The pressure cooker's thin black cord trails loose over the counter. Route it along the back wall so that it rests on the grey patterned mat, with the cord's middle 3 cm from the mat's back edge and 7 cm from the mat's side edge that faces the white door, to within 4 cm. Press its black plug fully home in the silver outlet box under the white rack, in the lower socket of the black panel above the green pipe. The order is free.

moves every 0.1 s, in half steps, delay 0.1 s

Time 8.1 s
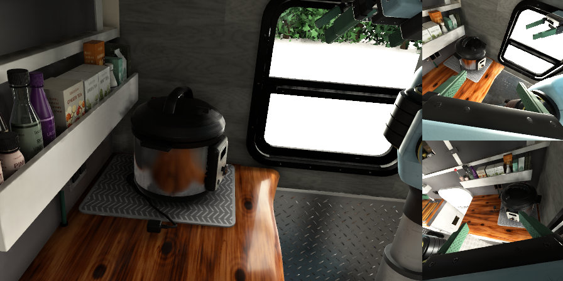C524 R573515469421554470472511595110e689471497 L559514390478556580596500527110e584546309

hold
L491510504503500501500e486514503
L477524507505500502500e468536506
L458542513510498503500e473562507
L440560517512496504500e495572509
L433570520516496507500e509586512
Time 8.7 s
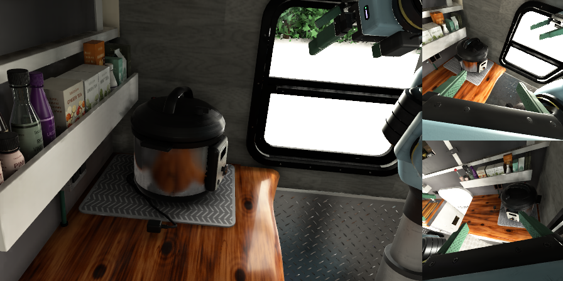C524 R573515469421554470472511595110e689471497 L552521392477552582596500527110e580554310

L431574521517496506496e502594521
L429576522517496506500e508590525
L427574523516496507500
L427576523516496509500
L428576520517496506500
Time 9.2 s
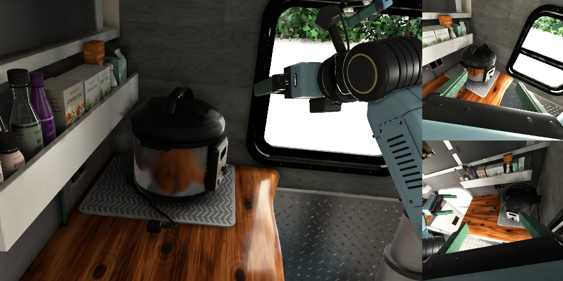C524 R573515469421554470472511595110e689471497 L533541399472537589596501529106e582576315

L426576521517496506500
L424574520517496506497
L424576520517494506500e512524513
L426576519516494507496e507510506
L426578519515494505500e494500500
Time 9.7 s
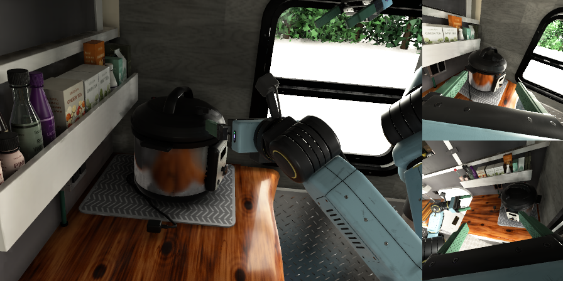C524 R573515469421554470472511595110e689471497 L514561405469520593595501532106e586588320

L426578519514492503500e481490497
L424584520510486498500e472478490
L424586520506480493497e462468487
L431580517501476487500e455456486
L441574515494472481500e446436483
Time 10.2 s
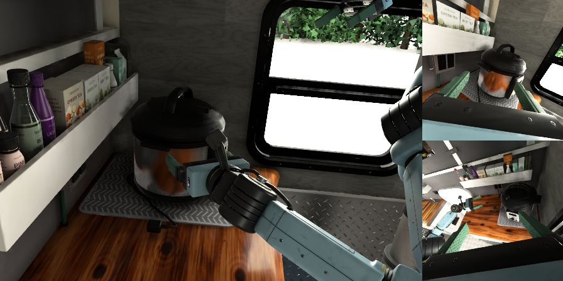C524 R573515469421554470472511595110e689471497 L494583412459511591591496542099e580585320

L455560512492474480500
L472542505491478482500
L481528501492482486500
L487522505493486488497
L488522507492486486500
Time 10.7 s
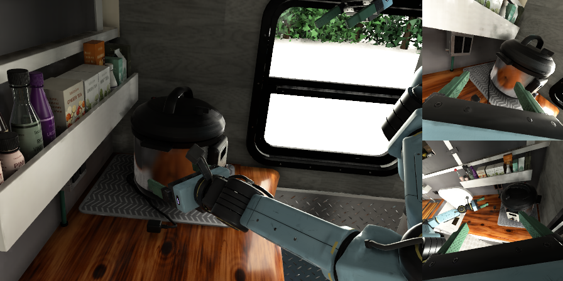C524 R573515469421554470472511595110e689471497 L485595414445524580579487559098e565564316

L490522506492486486500
L491522506492484486500
L490522502490482485500e457446528
L492526501486480480500e460452529
L492528501483476474500
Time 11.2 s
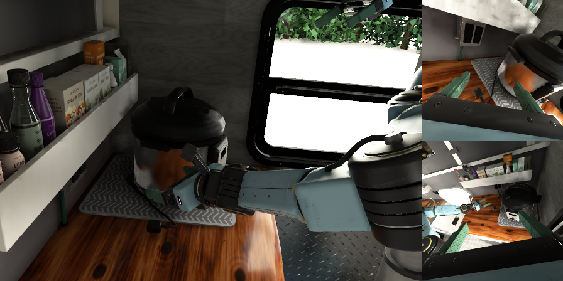C524 R573515469421554470472511595110e689471497 L483599415439536570569482570096e550541321

L494528502483474474500
L499526503483476474497
L500522500483476474497
L499522498483476473500
L500522500483476473500
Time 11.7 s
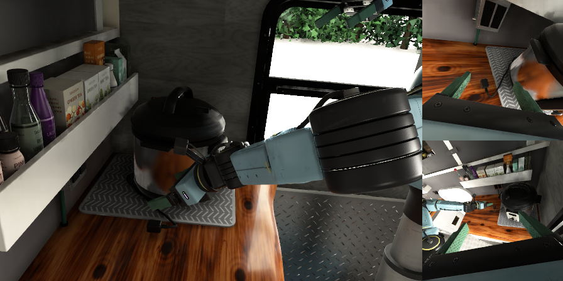C524 R573515469421554470472511595110e689471497 L481606416437562547545480587093e540533330

L500520500483476474500
L502520499483476474500
L502520499483476474500
L503518501483476474500
L503518501483476474497
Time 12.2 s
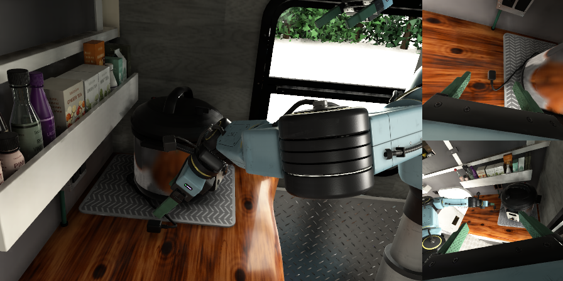C524 R573515469421554470472511595110e689471497 L481611416446581522520487597093e533539336

L503518501484476476500
L503516501484476476500
L502514499487478479500
L498518501489484483500
L496526500494490490500
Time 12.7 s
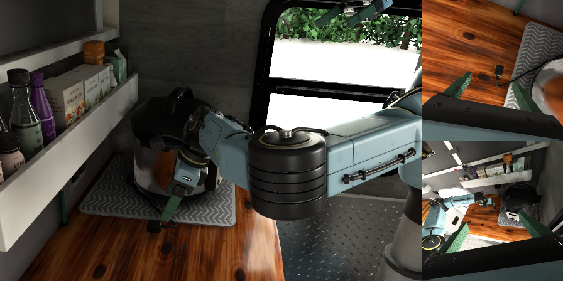C524 R573515469421554470472511595110e689471497 L482616416463593501498498600090e526552345

L494524500
L496514500
L498504501498500501500
L500500500
L500500500500500500500
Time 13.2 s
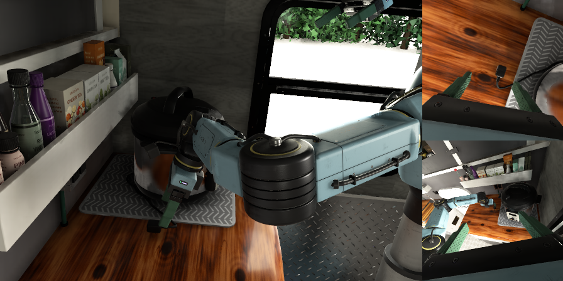C524 R573515469421554470472511595110e689471497 L481620416466594498495500600090e524556348

hold
L499500498
L495506504500502500460
L488518513500508500460
L481532523500512500460
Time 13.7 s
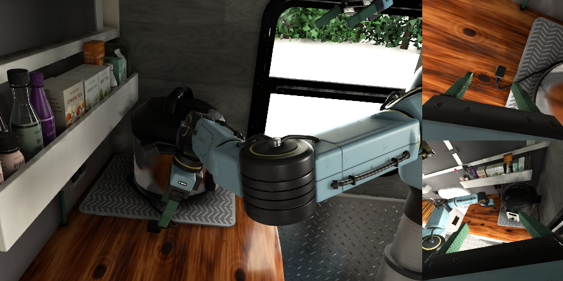C524 R573515469421554470472511595110e689471497 L480621417466594499496500600079e524556348

L476542527500514500500
L477544524500512500500
L482538514501508502500
L485534506
L488530503
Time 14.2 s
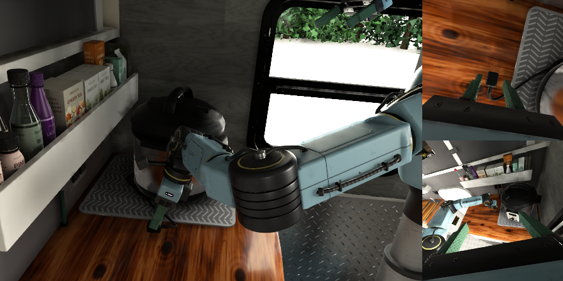C524 R573515469421554470472511595110e689471497 L474631422466594502506500600046e523563354

L492522501
L496512501
hold
hold
L499498498500500500460
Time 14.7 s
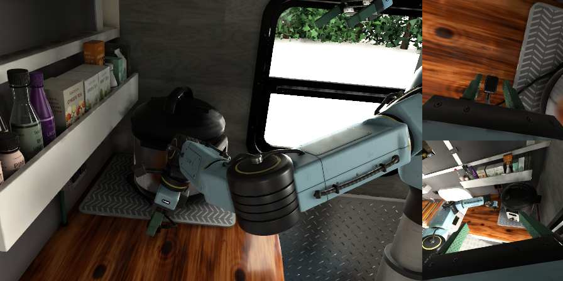C524 R573515469421554470472511595110e689471497 L473635423465594502506500600046e523566355

L499500498500500500460
L500500500500500500461
hold
hold
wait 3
L494482496500500506500
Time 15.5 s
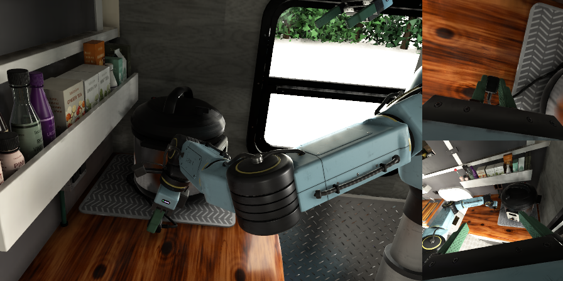C524 R573515469421554470472511595110e689471497 L473635422465594502506500600025e523566355

L486462491501500514500
L478446489501500525500
L476444488503500533500
L473454491502500538500
L475470497502500538500
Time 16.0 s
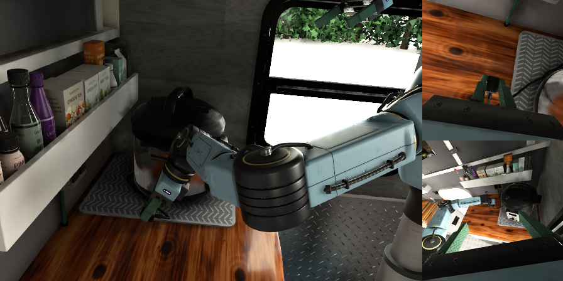C524 R573515469421554470472511595110e689471497 L468624420447584503506500600025e524561351

L477478503504500537500
L475478503504500537500
L475478501503500540500
L477478501503500540500
L479478502503500540500
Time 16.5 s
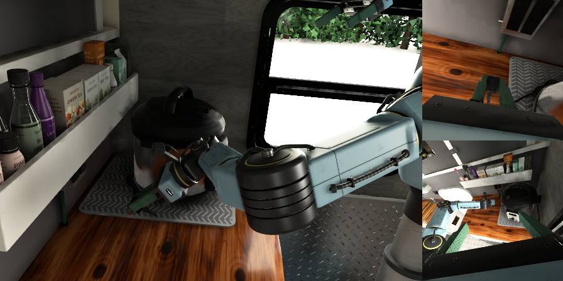C524 R573515469421554470472511595110e689471497 L462618420421561505506500600025e525560349

L478478504502500538500
L478478504504500537500
L478478504505500539500
L478480504503500540500
L478480509503500540500
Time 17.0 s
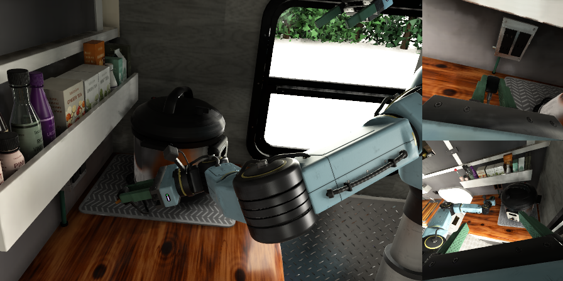C524 R573515469421554470472511595110e689471497 L456612421405530506506500600025e525565350

L477480512504500537500e496528523
L477482512504500537500
L475482514503500540500
L478486515502498538500
L478486515504498537500
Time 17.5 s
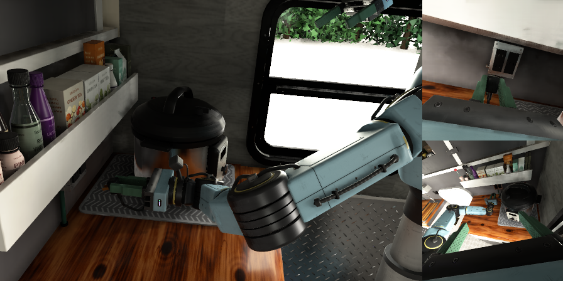C524 R573515469421554470472511595110e689471497 L450607424400494506506501600025e525574356

L476486516503500535500
L478490515501502530500
L478492511501500523500
L476494505501500514500
L477498503
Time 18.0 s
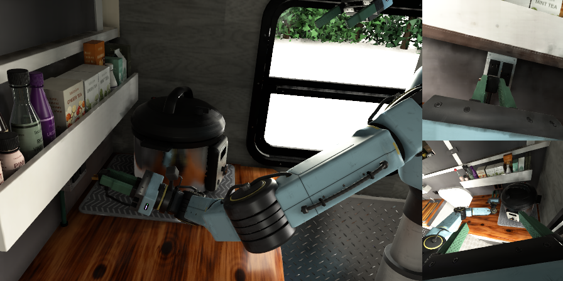C524 R573515469421554470472511595110e689471497 L444604427406468506506501600025e525583366

L486500501
hold
hold
hold
L490498502502500499500
L483496505
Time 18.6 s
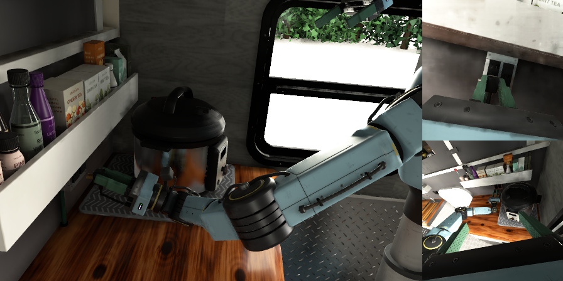C524 R573515469421554470472511595110e689471497 L441604427406467506506500600025e525584368

L481496506
L483498505
L484498504
L486498503
hold
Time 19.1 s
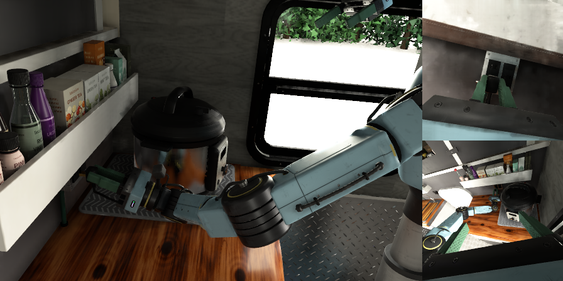C524 R573515469421554470472511595110e689471497 L436603428406467506506500600025e524584371

L497500499500498500500
hold
hold
hold
L498500501
L496500501
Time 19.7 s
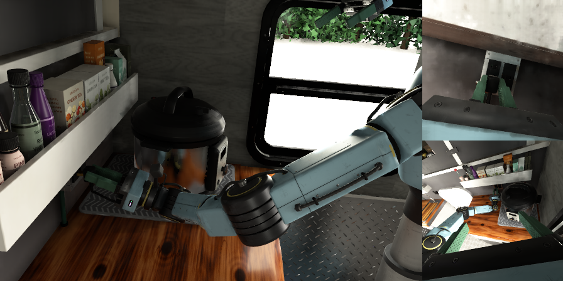C524 R573515469421554470472511595110e689471497 L435603428406467505505500600025e524584372

L494500500
L494500500
L494500502
L494500502
L494500502
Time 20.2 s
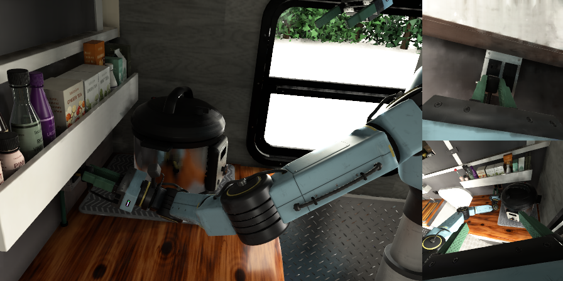C524 R573515469421554470472511595110e689471497 L434603428406467505505500600025e524585373

L494500502
L494500502
hold
hold
L494500502
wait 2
L494500500
L494498500
L493498503
hold
L494500502
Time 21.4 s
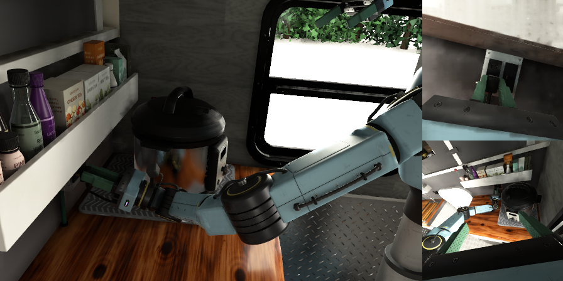C524 R573514468421554470472511595110e689471497 L433603428406467505505500600025e524585373

L494500500
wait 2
L491500499
hold
L491500499
L489500500
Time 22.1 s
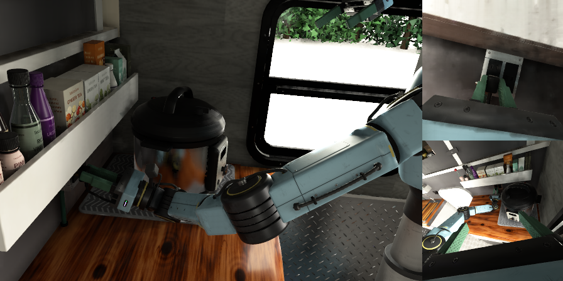C524 R573514469421554470472511595110e689471497 L432603428406467505506500600025e524585374

L487500501
L487500499
L485500500
L483500500
L480500499
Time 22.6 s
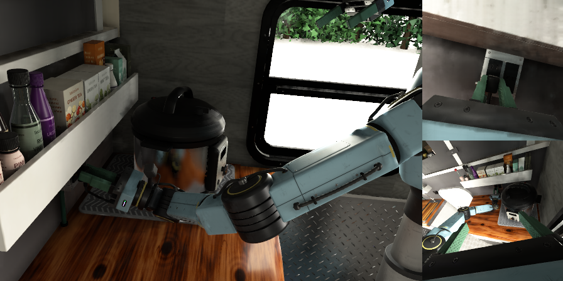C524 R574514469421554470472511595110e689471497 L432603429406467505505500600025e524585374

L480498497500498500500
L478498498
L478498498503498501500
L477498496
hold
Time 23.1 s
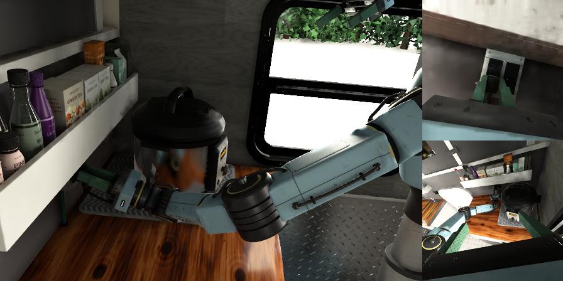C524 R574514469421554470472511595110e689471497 L431603429406466504505499600025e524586376

L480498497
hold
L477498496500500500500
L494504500
hold
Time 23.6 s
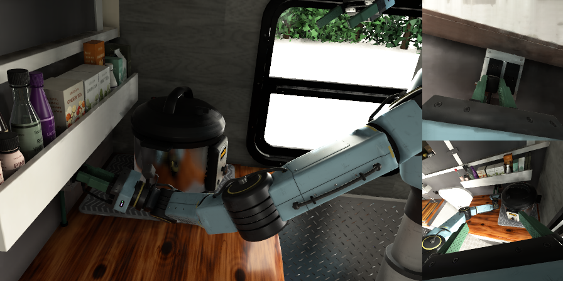C524 R574514468421554470472511595110e689471497 L431603429406465505506499600025e524586376

hold
hold
hold
L498504501
L503504501
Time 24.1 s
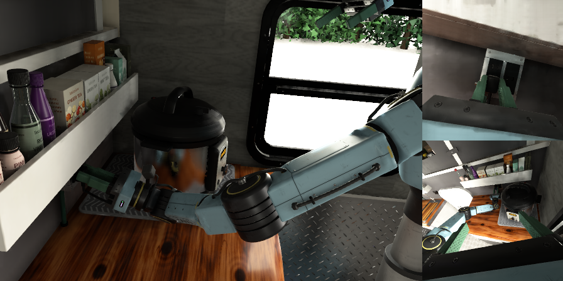C524 R573514469421554470472511595110e689471497 L431603429406465505505499600025e524586376

L504504500
hold
hold
L500498500500500500500
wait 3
L502500499501500502517
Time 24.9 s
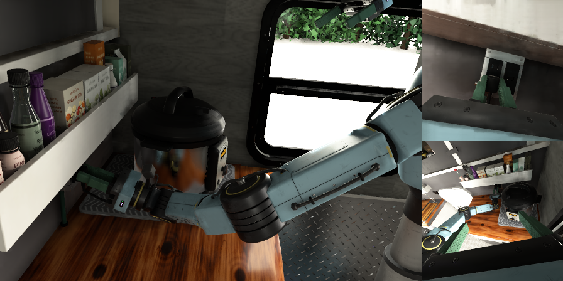C524 R573515469421554470472511595110e689471497 L431603429406466505506499600025e524585375

hold
hold
L500500500
L506502500499500498500
L528504500
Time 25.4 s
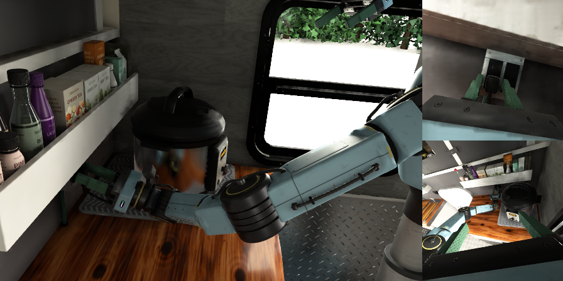C524 R573515469421554470472511595110e689471497 L431603429407465505506499600042e524586375

L545506499500500496494
L549510500497504488500
L542518503496510480491
L526524507494514474500
L514528509494516470491
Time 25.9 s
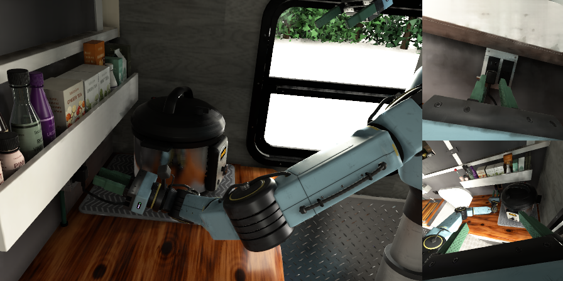C524 R573515469421554470472511595110e689471497 L441606429404474509509500600028e525583367

L511530511494516468500
L511530511494516468491
L513530510492516469500
L513532510491516467500
L514536514493516466500
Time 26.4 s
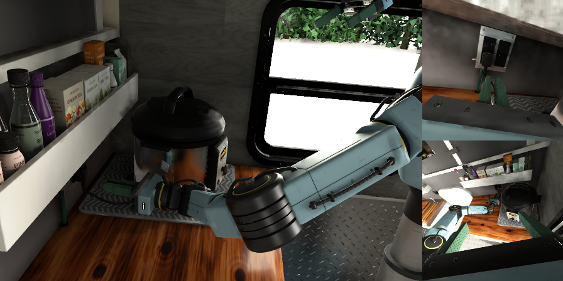C524 R573515469421554470472511595110e689471497 L445614431403503523523501597009e525576358

L513542516492516469491
L512548519491516471500
L513552521491516471500
L513552521491514473500
L510546520492512480500
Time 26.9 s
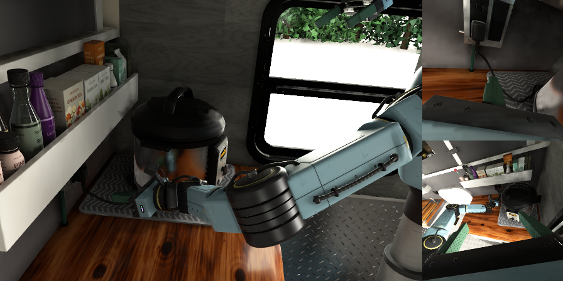C524 R573515469421554470472511595110e689471497 L448626436412532536538500593000e524572356

L509534516494508485500
L506522509496504489500
L501510504498502494500
hold
hold
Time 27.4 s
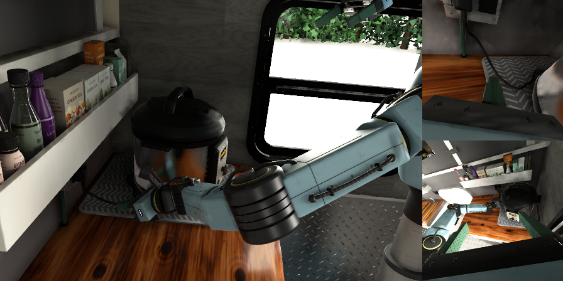C524 R573515469421554470472511595110e689471497 L450634439420544540544499590000e523573359

L485504506
L470508512498500501500
L462508517
L458506519
L456504520501500502500
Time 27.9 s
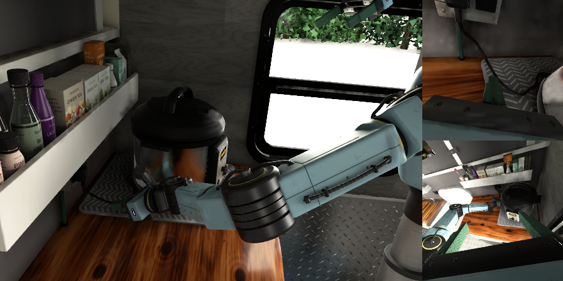C524 R573515469421554470472511595110e689471497 L445635442420545539544500590000e522575363

L456502520
L456500520
L458500519
L458500519
L458502519
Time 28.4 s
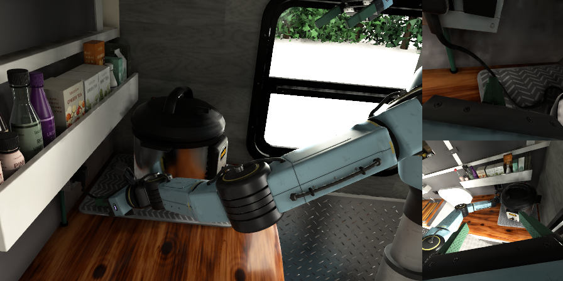C524 R573515469421554470472511595110e689471497 L433635447419544540544500590000e521579373

L464502519
L473504517499502498500
L484504513
hold
hold
